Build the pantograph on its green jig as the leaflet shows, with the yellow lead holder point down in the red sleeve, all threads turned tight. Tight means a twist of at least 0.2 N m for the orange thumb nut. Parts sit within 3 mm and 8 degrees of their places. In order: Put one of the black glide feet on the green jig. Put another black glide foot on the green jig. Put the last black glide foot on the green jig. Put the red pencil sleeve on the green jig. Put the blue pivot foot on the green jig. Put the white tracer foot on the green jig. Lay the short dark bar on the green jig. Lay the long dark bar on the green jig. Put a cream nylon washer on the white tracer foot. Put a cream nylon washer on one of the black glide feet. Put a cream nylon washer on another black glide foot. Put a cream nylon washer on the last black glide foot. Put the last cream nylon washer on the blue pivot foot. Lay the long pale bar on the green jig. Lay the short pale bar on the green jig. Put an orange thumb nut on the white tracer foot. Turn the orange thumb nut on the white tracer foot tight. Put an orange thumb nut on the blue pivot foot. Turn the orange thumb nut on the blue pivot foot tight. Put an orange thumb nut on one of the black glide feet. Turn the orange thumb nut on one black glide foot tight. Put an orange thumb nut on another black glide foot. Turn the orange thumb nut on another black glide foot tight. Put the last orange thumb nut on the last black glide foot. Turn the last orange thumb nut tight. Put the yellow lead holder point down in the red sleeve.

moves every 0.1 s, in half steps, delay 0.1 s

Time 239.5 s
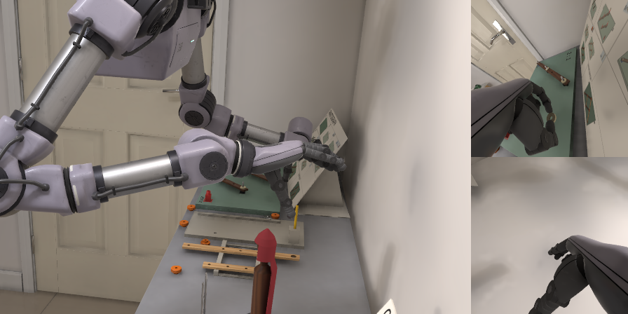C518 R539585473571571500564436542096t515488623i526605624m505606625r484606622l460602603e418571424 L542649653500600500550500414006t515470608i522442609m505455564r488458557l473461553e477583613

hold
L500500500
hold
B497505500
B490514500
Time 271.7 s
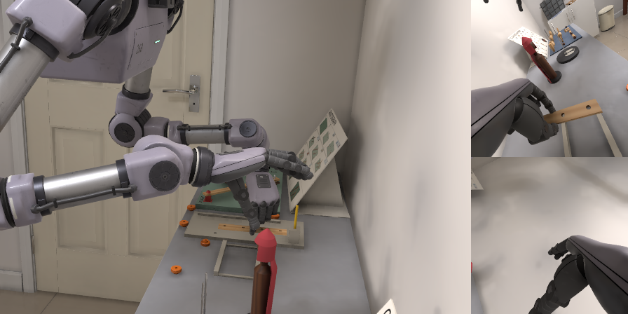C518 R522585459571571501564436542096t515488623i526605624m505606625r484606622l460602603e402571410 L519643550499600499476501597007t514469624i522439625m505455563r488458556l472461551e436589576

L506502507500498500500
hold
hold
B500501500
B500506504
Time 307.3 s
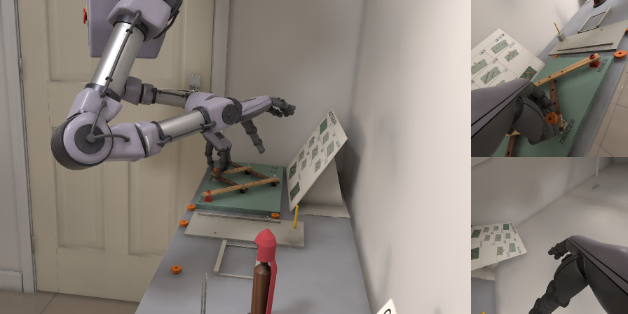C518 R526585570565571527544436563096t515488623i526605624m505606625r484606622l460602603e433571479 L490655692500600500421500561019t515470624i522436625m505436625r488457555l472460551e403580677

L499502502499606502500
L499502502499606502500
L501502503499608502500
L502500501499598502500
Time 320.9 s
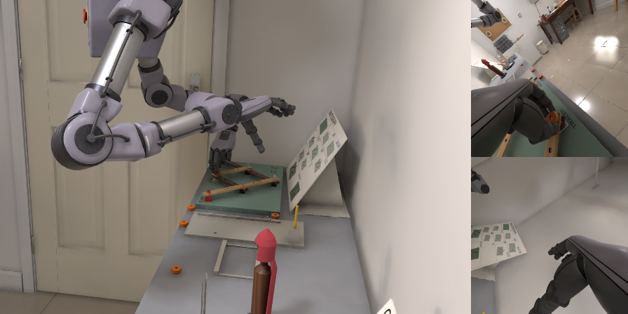C518 R526585570565571527544436563096t515488623i526605624m505606625r484606622l460602603e433571479 L490655692500600500532500595019t515469624i522435625m505436624r488457556l472460551e439584672

Lt500490498i500506499m500503499
Lt500497499i500502499m500501499
L498500499500492500500t500500499i500500499m500500499
L498500499502458501500t500501500i500499500m500499500
L497500501502420501500i500499500m500499500
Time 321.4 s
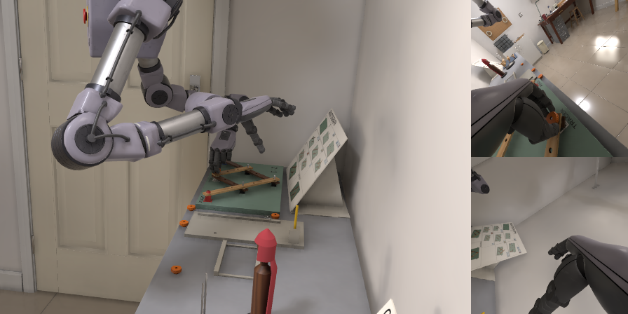C518 R526585570565571527544436563096t515488623i526605624m505606625r484606622l460602603e433571479 L490655692500600500530500595021t515470624i522434625m505435625r488457556l472460551e438584672

L495500502500400500500t500501500i500499500m500499500
L496500500499394497500i500498500m500498500
L499500497499394497500
L499500497499394497500i500499500
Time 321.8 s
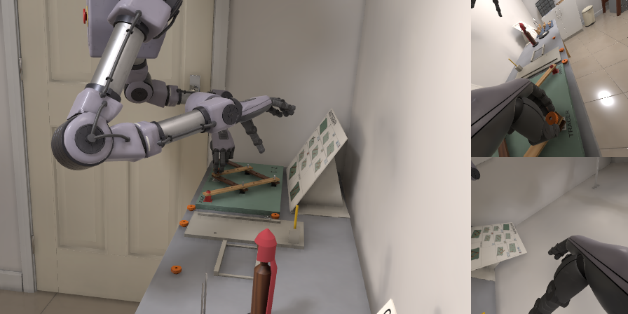C518 R526585570565571527544436563096t515488623i526605624m505606625r484606622l460602603e434571479 L490655692499600501466498594024t515472624i522433625m505433625r488457556l472460551e419582678

L499500497499396497500t500502500r500501504l500501503
L499500497502394496500r500501505l500501504
L499500497502394496500t500502500r500502506l501502505
L501500498502396496500r500501505l500501504
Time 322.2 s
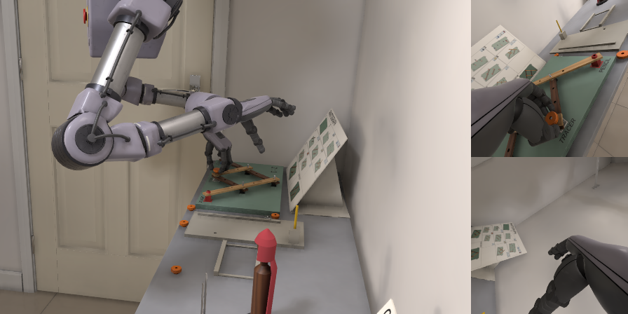C518 R526585570565571527544436563096t515488623i526605624m505606625r484606622l460602603e434571479 L490655692499600500410499543026t515473624i522432625m505432625r488458559l473461553e400580673

L501500498503396499500l500501503
L502498496503394499500
L503500497503394499500
L503500499504396500500
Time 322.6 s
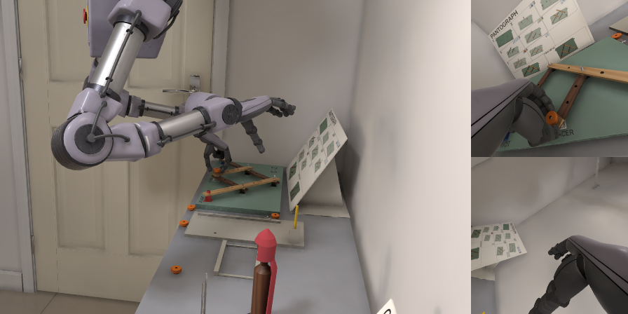C518 R526585570565571527544436563096t515488623i526605624m505606625r484606622l460602603e433571479 L490655691499600499405499469027t515474624i522432625m505432625r489459564l473462558e395585653

L503500499504394500500
L503500499504394500500
L504500500502394501500
L504498502502394501500
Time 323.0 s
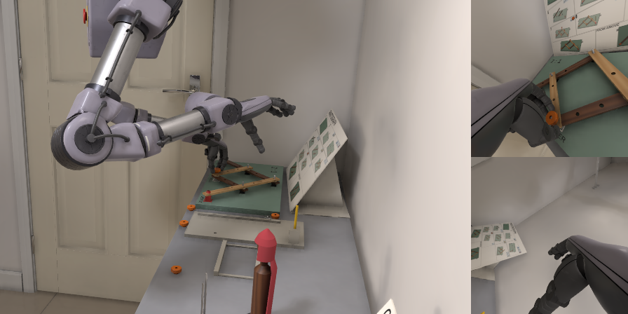C518 R526585570565571527544436563096t515488623i526605624m505606625r484606622l460602603e433571479 L490655691500600499452499412027t515474624i522432625m505432625r489459564l473462558e405590636

L504498502504394502500
L502498501503392503500r500501501l500500501
L502498501501394503500
L501498503501394503500r500500501l500500501
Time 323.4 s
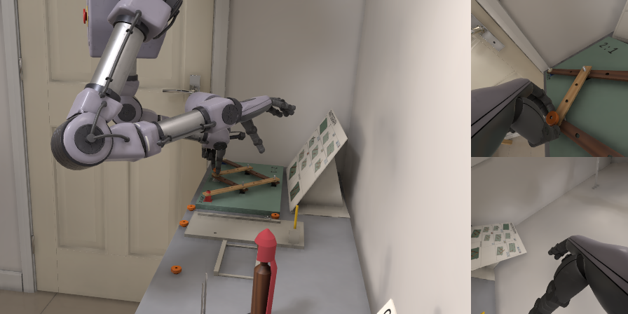C518 R526585570565571527544436563096t515488623i526605624m505606625r484606622l460602603e433571479 L490655691501600500526500403027t515474624i522432625m505432625r489460564l473462558e424592633

L501500503501394503500r500500501l500500501
L501498503501400503500
L501496503499436502500
hold
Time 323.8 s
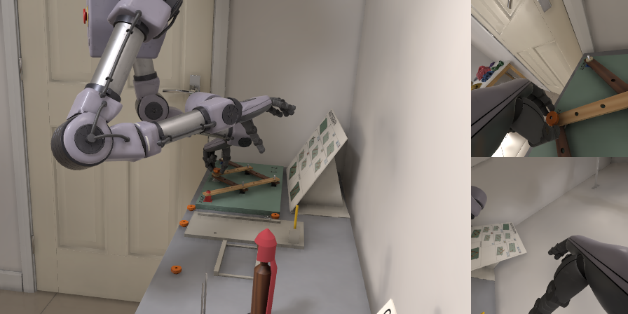C518 R526585570565571527543436563096t515488623i526605624m505606625r484606622l460602603e433571479 L491655692501600501585500447027t515474624i522432625m505432625r489460566l473462559e441591640

hold
L498500499499500502500
Lm500501501
Lt500496500i500503500m500504500
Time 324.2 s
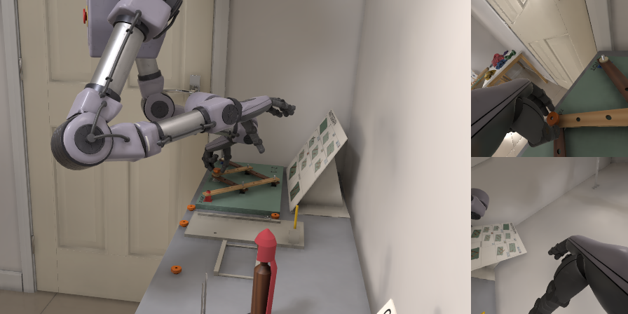C518 R526585570565571527544436563096t515488623i526605624m505606625r484606622l460602603e433571479 L490655692500600500590500457027t515474624i522432625m505432625r489460566l473462559e444590642

L500502500m500504500
L500502500500502500500i500503500m500503500
L502500501500508500500t501495499m500503499
L501500498500544500500t502479493i499509497m500510496r500500498l500500498
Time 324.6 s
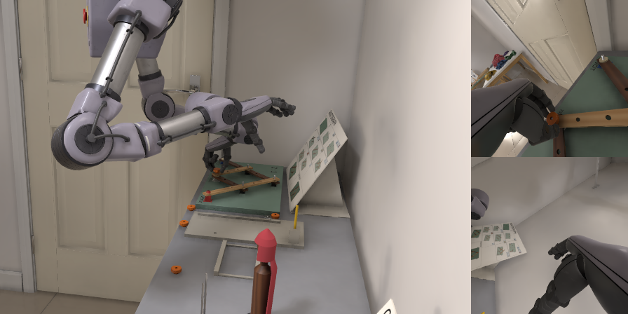C518 R526585570565571527544436563096t515488623i526605624m505606625r484606622l460602603e433571479 L491655692500600500590500456022t515472624i522434625m505436625r489460566l473462559e444590642

L499502497500582500500t504466485i499517494m500516492r500500497
L495502496500602500500l500500497
L498500499500604500500t503470487i499517494m500516493r500500497
L500500500500608500500t502472489i499517495m500515494r500500497l500500498
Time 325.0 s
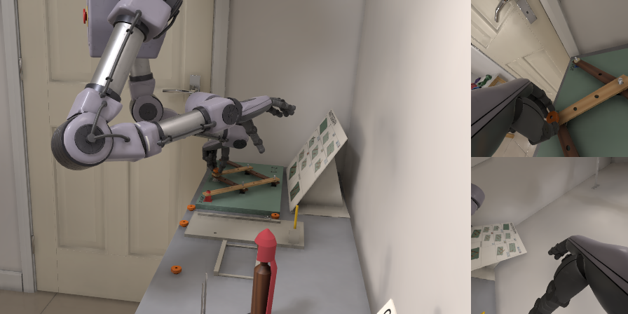C518 R526585570565571527544436563096t515488623i526605624m505606625r484606622l460602603e433571479 L490655691500600500560500420017t516468623i522435625m505437624r489460563l473462557e434592636

L498500499500606500500t502475490i499515495m500513494l500500498
L496500498501606498500t502478492i499512497m500511496r500500497l500500498
L498502499499608497500t501482494i499509497m500508496l500500498
L498502499499604497500t501486496i499508498m500507498r500499497l500499498
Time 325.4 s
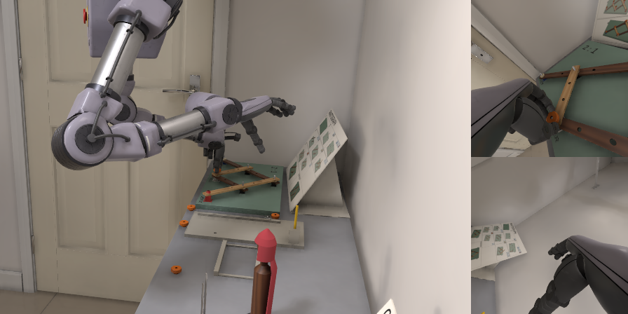C518 R526585570565571527544436563096t515488623i526605624m505606625r484606622l460602603e434571479 L490655691499600500486500401017t515468623i522435625m505438625r489460560l473462555e414592633

L498500499498608499500t500489497i500506498m500506498l500499498
L497500501498606499500t500490497m500505498l500499498
L497502501498604499500r500499499
L497502501496604498500t501487496i499507498m500507497l500499499
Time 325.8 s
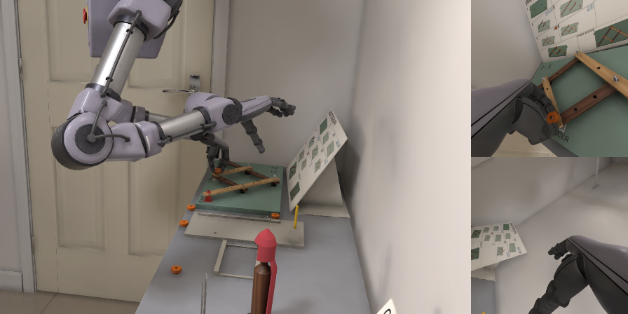C518 R526585570565571527544436563096t515488623i526605624m505606625r484606622l460602603e434571479 L490655692498600501421499438019t515469624i522435625m505437625r488459557l473461552e400588643

L498502499496606498500t501483495i499509498m500508497r500499499
L498500499496604498500t502480493i499511497m500509496r500499499l500499499
L498500499496604498500t502479493m500510496r500499499
L499500502497608501500t501480493
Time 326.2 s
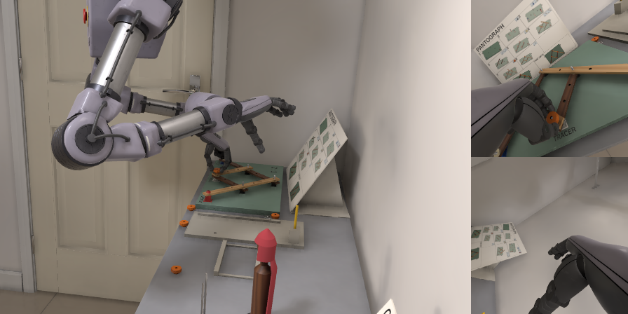C518 R526585570565571527544436563096t515488623i526605624m505606625r484606622l460602603e433571479 L490655692499600501400499508018t515469624i522435625m505437624r488458556l472460551e396583664

L499500502497608501500
L500500500496608500500t501482494m500509497
L500500500496606500500
L500500500497608501500t502483494i499510497m500508497
